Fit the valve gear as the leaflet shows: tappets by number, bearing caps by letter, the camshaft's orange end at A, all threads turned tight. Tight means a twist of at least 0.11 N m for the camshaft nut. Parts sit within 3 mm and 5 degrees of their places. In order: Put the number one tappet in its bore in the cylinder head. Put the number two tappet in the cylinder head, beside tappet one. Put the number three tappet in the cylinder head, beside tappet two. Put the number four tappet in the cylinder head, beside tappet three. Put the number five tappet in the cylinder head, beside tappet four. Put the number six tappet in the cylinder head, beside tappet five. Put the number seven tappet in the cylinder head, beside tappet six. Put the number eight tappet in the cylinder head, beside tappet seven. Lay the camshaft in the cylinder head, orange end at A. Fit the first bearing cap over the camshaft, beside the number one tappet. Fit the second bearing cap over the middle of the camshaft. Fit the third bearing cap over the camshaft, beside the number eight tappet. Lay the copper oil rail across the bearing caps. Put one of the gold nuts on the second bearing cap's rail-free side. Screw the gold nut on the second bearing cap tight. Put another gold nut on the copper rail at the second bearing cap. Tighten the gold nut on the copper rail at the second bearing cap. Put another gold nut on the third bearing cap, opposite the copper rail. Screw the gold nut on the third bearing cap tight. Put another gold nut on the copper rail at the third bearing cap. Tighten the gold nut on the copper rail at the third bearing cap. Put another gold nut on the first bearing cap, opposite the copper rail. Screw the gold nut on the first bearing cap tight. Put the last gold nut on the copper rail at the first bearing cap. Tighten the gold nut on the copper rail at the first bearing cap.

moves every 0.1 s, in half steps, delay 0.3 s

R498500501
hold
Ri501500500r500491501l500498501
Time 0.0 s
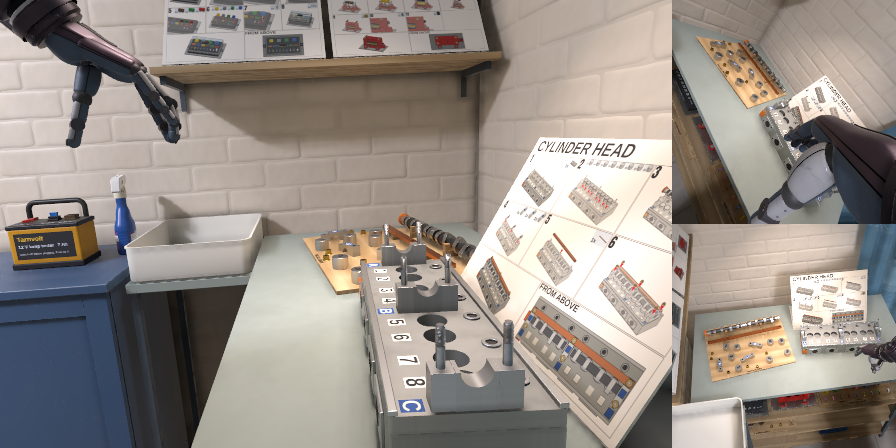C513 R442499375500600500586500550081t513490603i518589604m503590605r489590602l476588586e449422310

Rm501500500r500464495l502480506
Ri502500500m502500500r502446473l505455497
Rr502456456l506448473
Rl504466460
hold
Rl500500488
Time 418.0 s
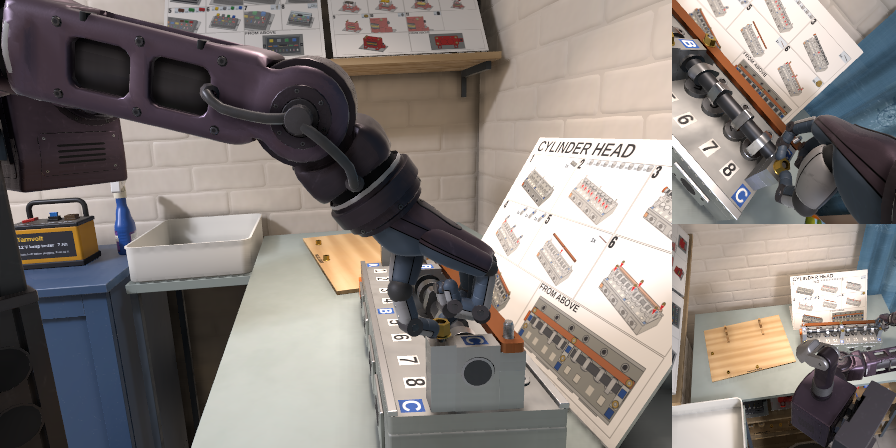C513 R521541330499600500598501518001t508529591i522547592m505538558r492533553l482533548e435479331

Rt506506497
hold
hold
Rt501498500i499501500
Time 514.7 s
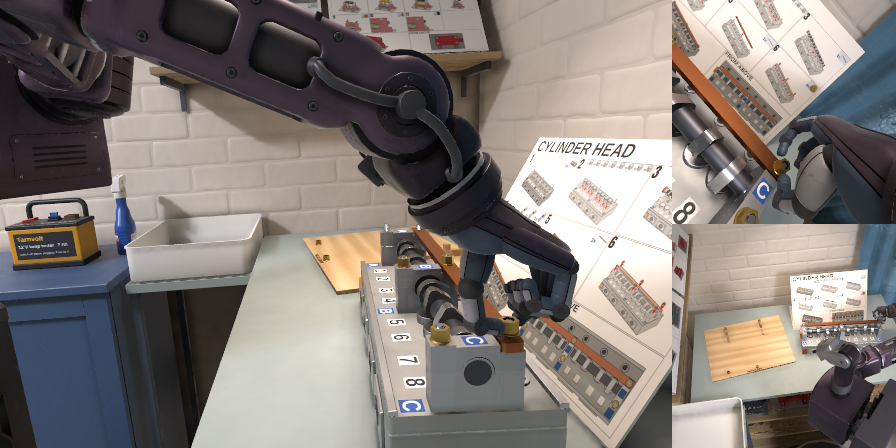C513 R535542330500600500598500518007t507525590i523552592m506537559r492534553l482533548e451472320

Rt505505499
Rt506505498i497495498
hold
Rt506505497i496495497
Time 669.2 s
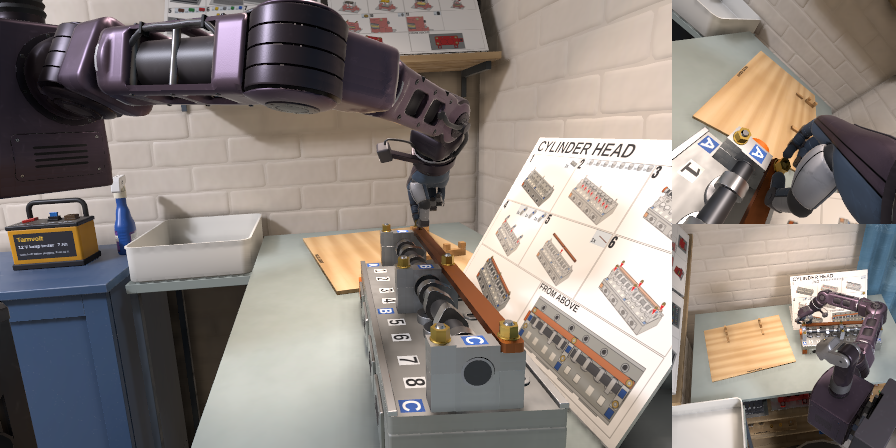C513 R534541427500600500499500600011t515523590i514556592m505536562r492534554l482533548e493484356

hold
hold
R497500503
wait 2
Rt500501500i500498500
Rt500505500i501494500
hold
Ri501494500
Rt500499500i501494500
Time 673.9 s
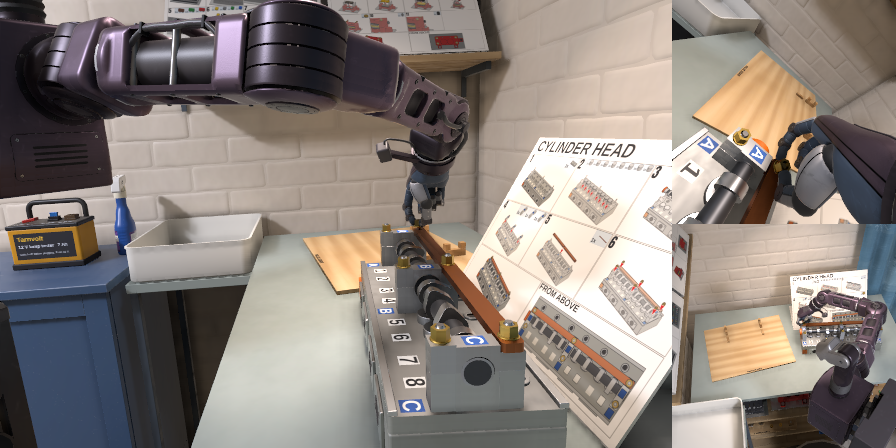C513 R533541428500600500499500600001t509529591i521548592m505537558r492535552l482534547e493484356

Rt505506497
Rt503499500i499501500
Rt502497500i499504500
Rt502496500i499506500
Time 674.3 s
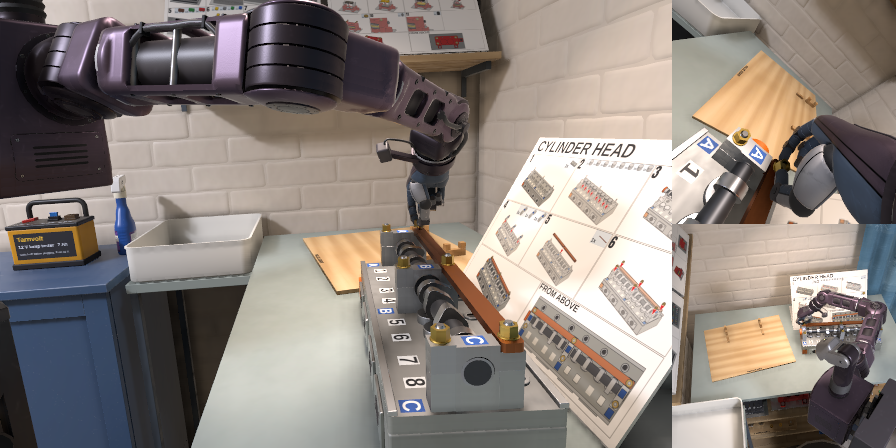C513 R533541428500600500499500600003t513528591i516549592m505537559r492535552l481534547e493484356

Rt499497500i500504500
Rt495499500i504502500
Rt490501500i508498500
Rt489502500i509496500
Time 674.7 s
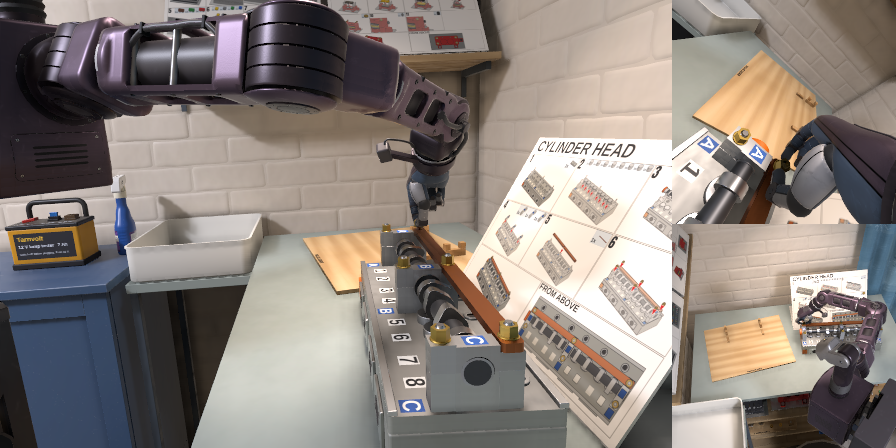C513 R534541428500600500499500600007t516525590i515553592m505537559r492535553l481534547e493484356

Rt493503500i506495500
Rt499505499i501494499
Rt504508498i496492497
Rt506508498i495492497
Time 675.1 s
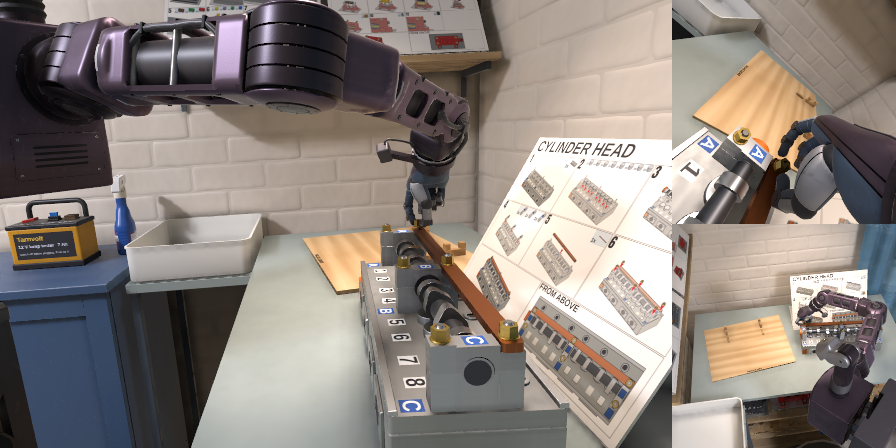C513 R534541428500600500499500600007t507525591i522553593m505537559r492535553l481534547e493484356

Rt506505499
Ri497496498
Rt506504498i496496497
Rt506504497
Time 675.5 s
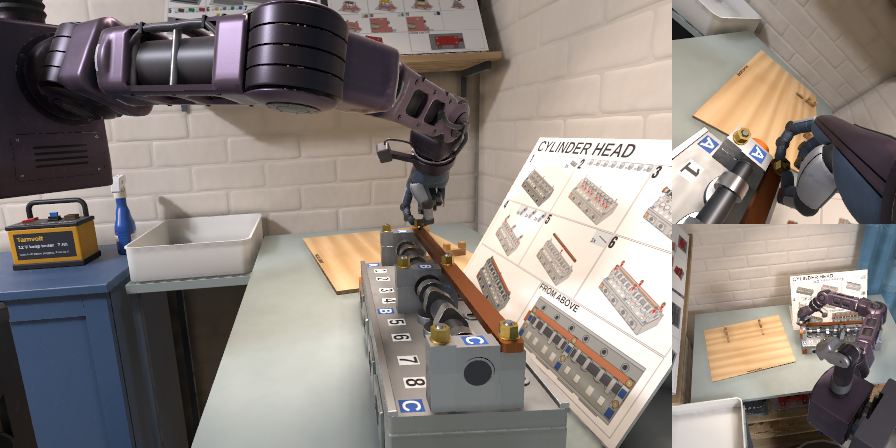C513 R534541428500600500499500600000t506530590i522547592m505537559r492535553l481534547e493484356

Rt506504497i496495497
Rt506505497i497495497
Rt506505497i497495497
hold
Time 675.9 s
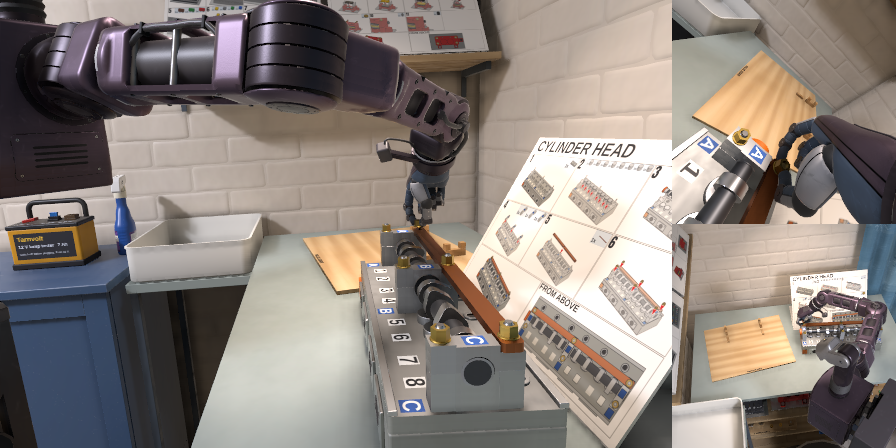C513 R534541428500600500499500600001t509529591i520548593m505537559r492535553l481534547e493484356

Rt504506497
Rt501498500i499502500
R497500500t501496500i499505500
Ri499505500
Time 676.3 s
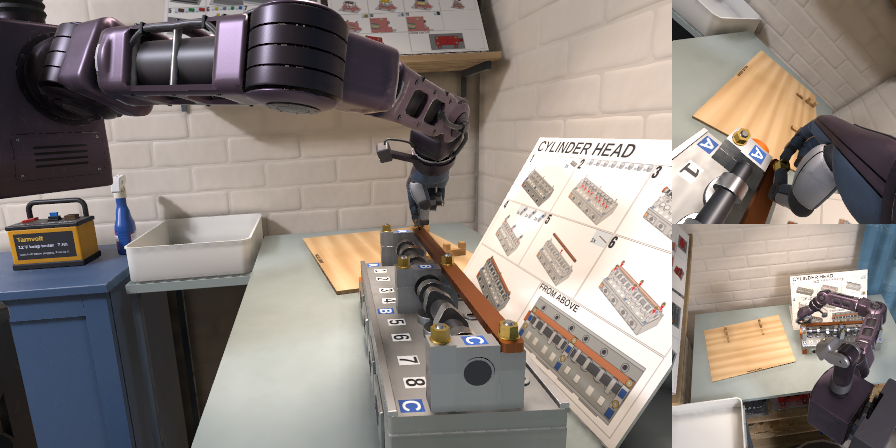C513 R534541428500600500499500600003t514528590i515549592m505537559r492535553l481534547e493484356

Rt497498500i503503500
Rt493500500i507500500
Rt489501500i509497500
Rt491502500i507496500
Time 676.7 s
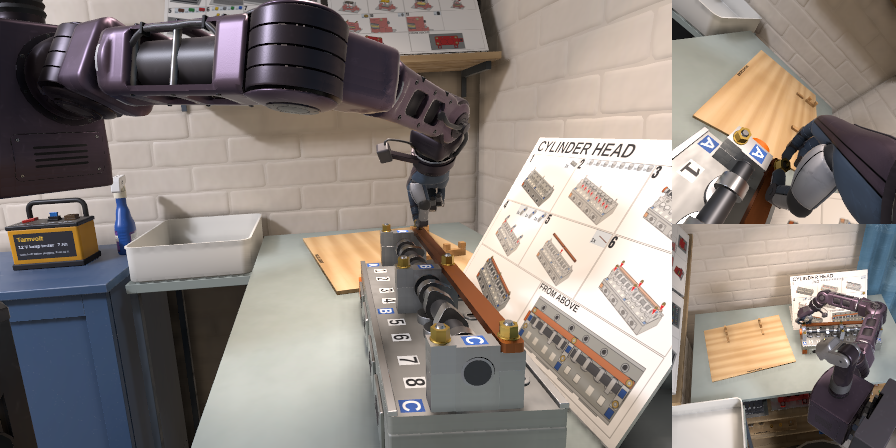C513 R534542428500600500499500600008t516525590i515553592m505537559r492535553l481534547e493484356

Rt496504500i503495500
Rt502507499i498493498
Rt505509498i495492497
Rt506506499
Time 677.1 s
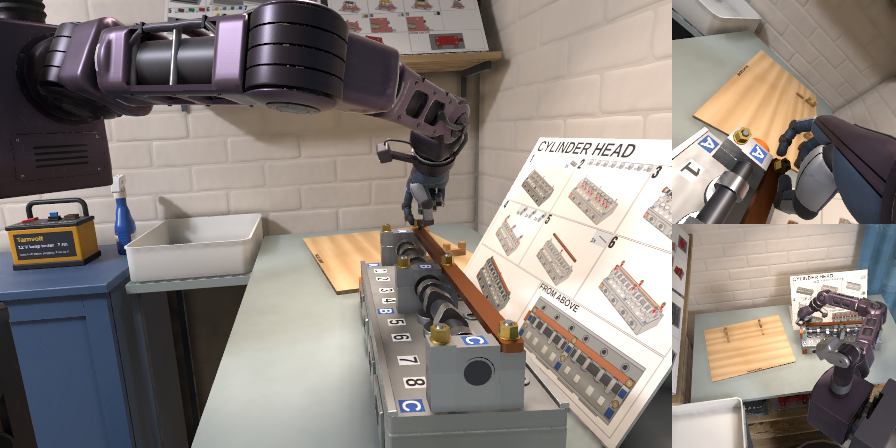C513 R534542428500600500499500600007t506525590i523552592m505537559r492535553l481534547e493484356

hold
Rt506504498
Rt506504498i496494497
Rt506504497
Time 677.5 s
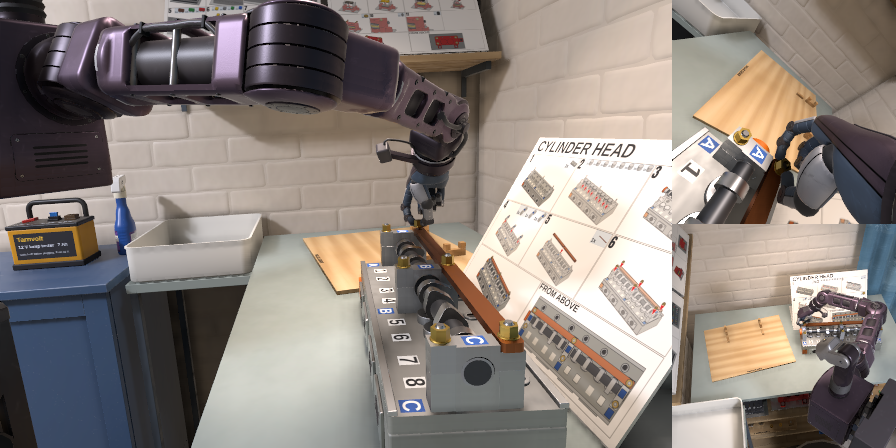C513 R533541428500600500499500600000t506530590i522548592m505537559r492535553l481534547e493484356

Rt507505497i496494497
Ri497494496
Rt505506497
Rt504506497
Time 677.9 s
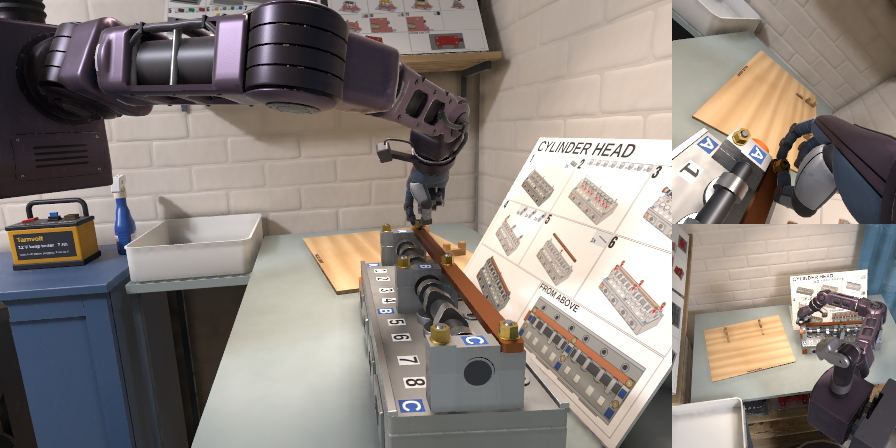C513 R534541428500600500499500600002t510528591i519549593m505537559r492535553l481534547e493484356

Rt502499500i499500500
Rt501497500i499503500
Rt501496500i499505500
Rt498497500i501504500
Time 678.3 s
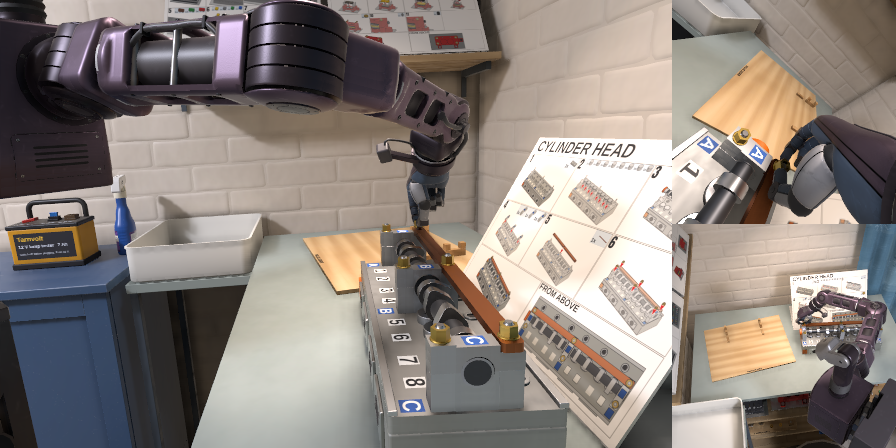C513 R534542428500600500499500600003t515528590i515550593m505537559r492535553l481534547e493484356

Rt494499500i505501499
Rt490501500i509498499
Rt490502500i509496500
Rt494503500i505495500
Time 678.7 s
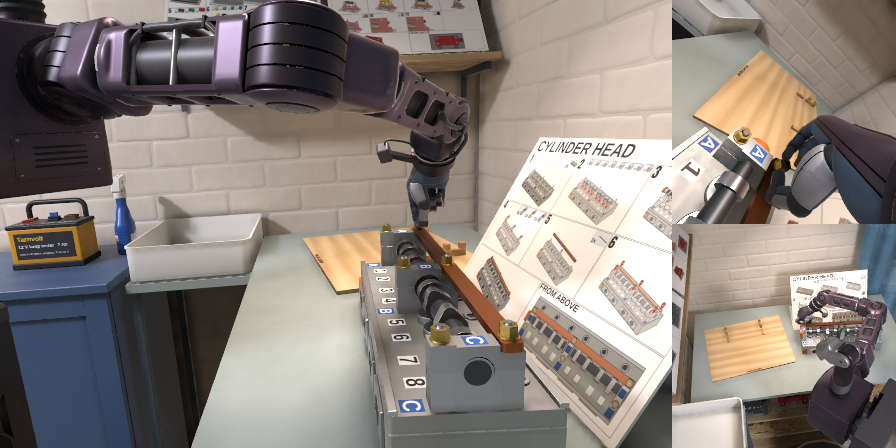C513 R534542428500600500499500600009t515524590i515554593m505537559r492535553l481534547e493484356

Rt500506499i499494499
Rt505508498i496492497
Rt506508498i495492497
Rt506504499i497495498
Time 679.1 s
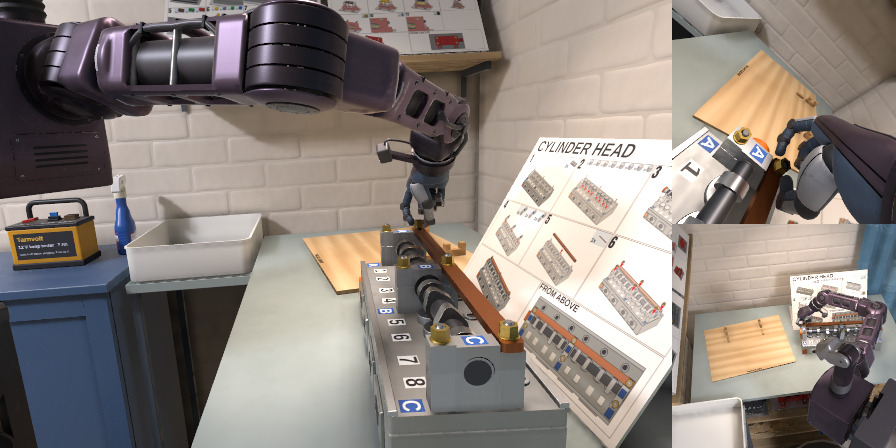C513 R534542428500600500499500600006t505526590i525551593m505537559r492535553l481534547e493484356

hold
Rt506504498i496495497
Rt506504498
Rt506505497i496495497
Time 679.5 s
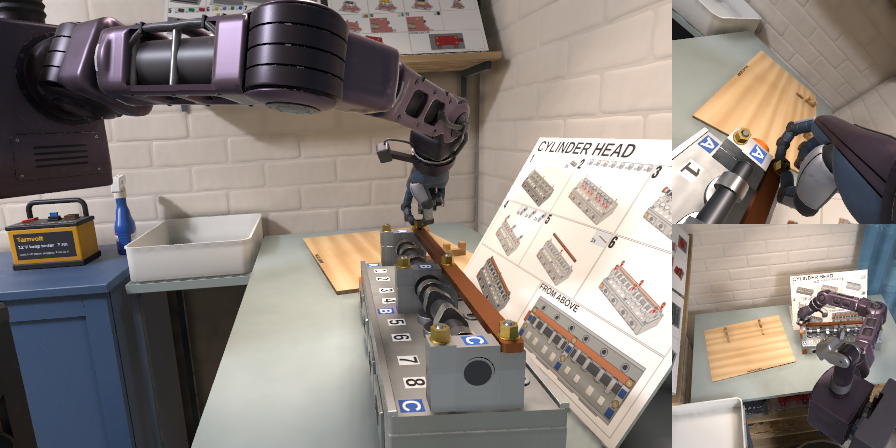C513 R534541428500600500499500600000t507530590i522547592m505537559r492535553l481534547e493484356

Rt506505497i497495497
Rt506506497
hold
Rt504506497
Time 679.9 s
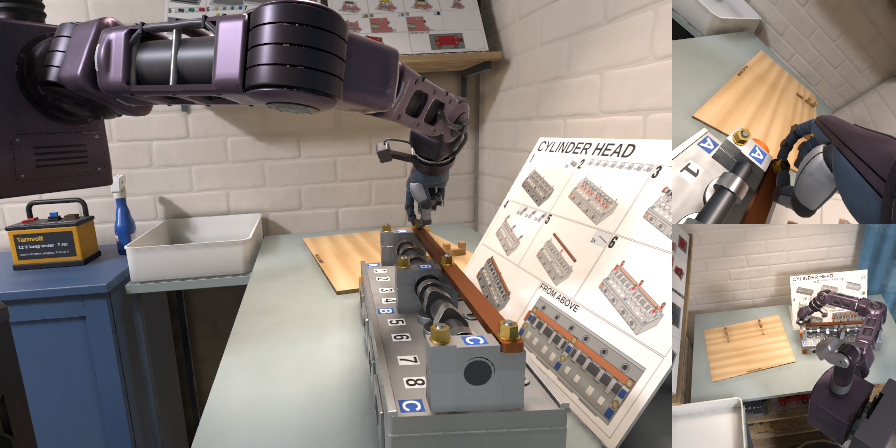C513 R534541428500600500499500600002t511528591i519549593m505537559r492535553l481534547e493484356

Rt502498500i499503500
Rt501496500i498505500
Rt500496500i499505500
Rt496498500i503503500
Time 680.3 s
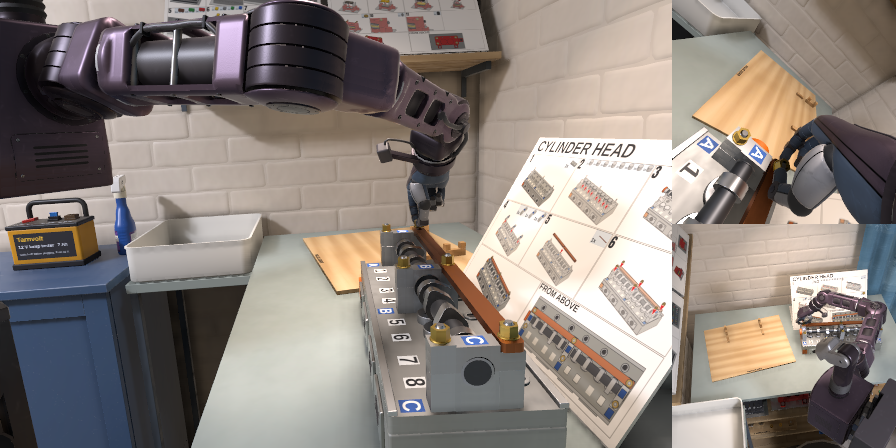C513 R534541428500600500499500600003t515528590i516549593m505537559r492535553l481534547e493484356

Rt491500500i507500500
Rt489501500i509497500
Rt492503500i507496500
Rt498504499i502494499
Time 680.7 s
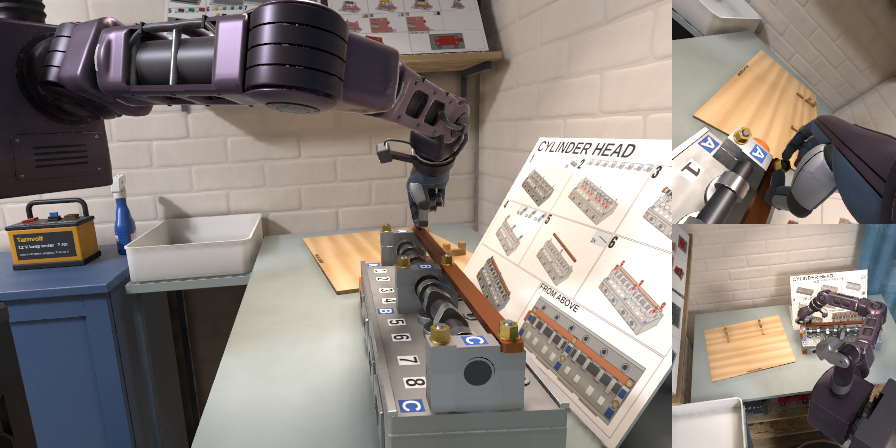C513 R534542428500600500499500600009t515524590i516554592m505537559r492535553l481534547e493484356

Rt503507499i497492498
Rt506508498i495491497
Rt506506499i496494498
hold
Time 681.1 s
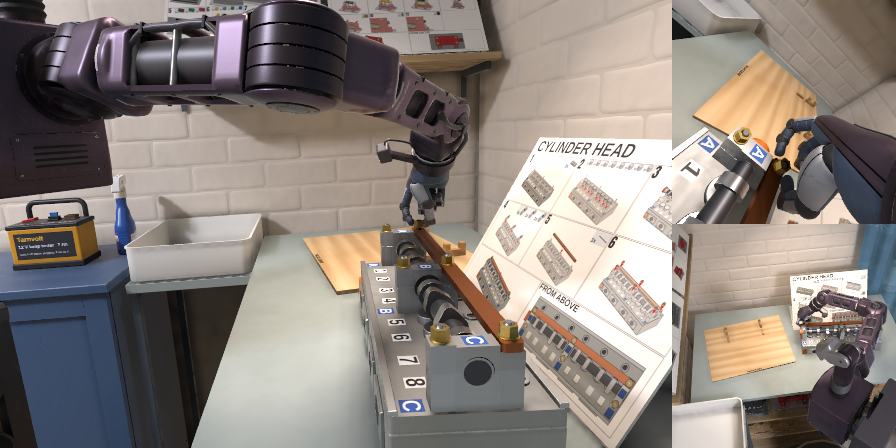C513 R534542428500600500499500600004t505527590i525550592m505537559r492535553l481534547e493484356

Rt505504498i496496497
Rt505504498
Rt506504497
Rt506505497i497495497
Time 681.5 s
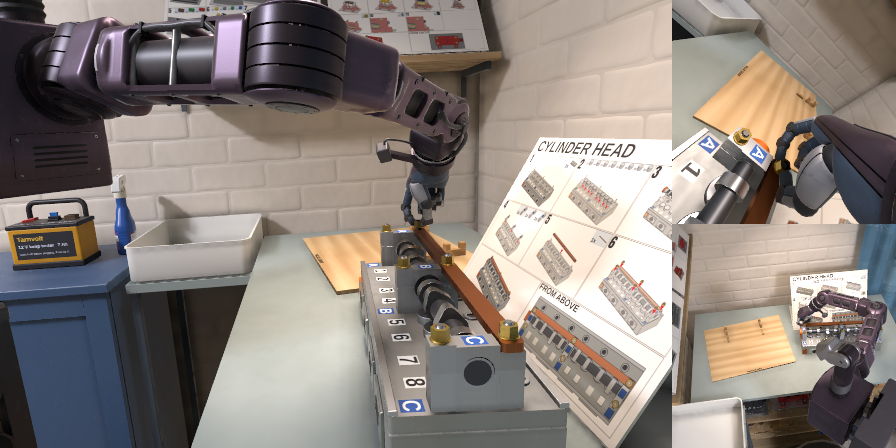C513 R533541428500600500499500600000t508529591i522547593m505537559r492535553l481534547e493484356

Rt506505497i497495497
Rt505506497
hold
Rt501498500i499501500
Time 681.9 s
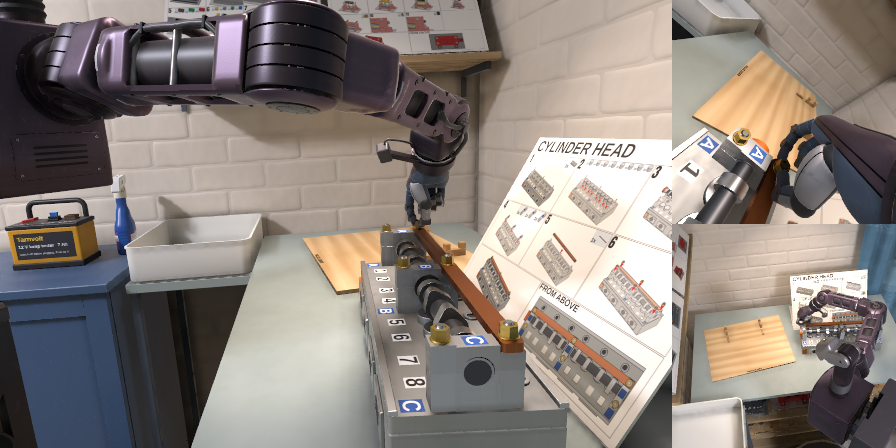C513 R534541428500600500499500600003t512528590i519549593m505537559r492535553l481534547e493484356

Rt501497500i499505500
Rt501496500
Rt498497500i502504500
Rt493499500i506501500
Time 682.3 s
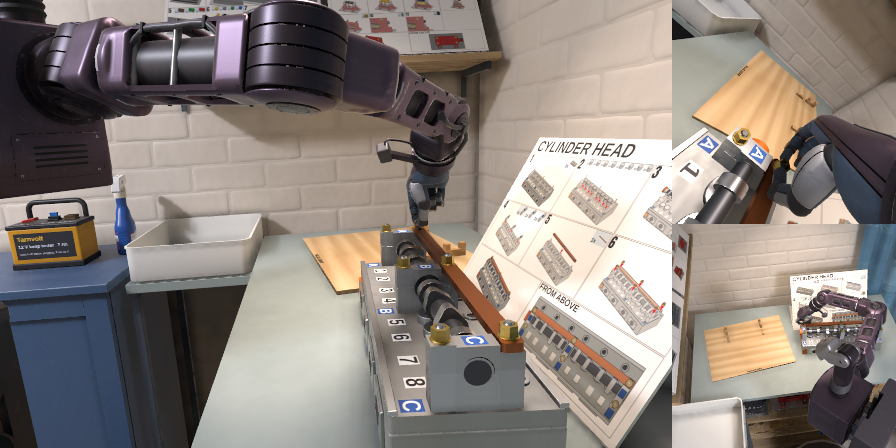C513 R534541428500600500499500600003t515528590i516550592m505537559r492535553l481534547e493484356

Rt490501500i509498500
Rt490502500i508496500
Rt495504500i503495499
Rt501506499i498493498
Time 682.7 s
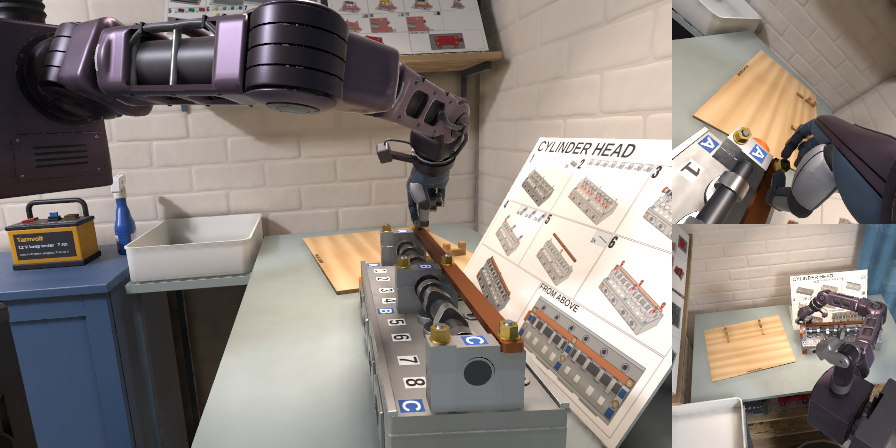C513 R534542428500600500499500600009t513524590i517555593m505537559r492535553l481534547e493484356

Rt505509498i495491497
Rt507507499
R498500501
Ri497495498
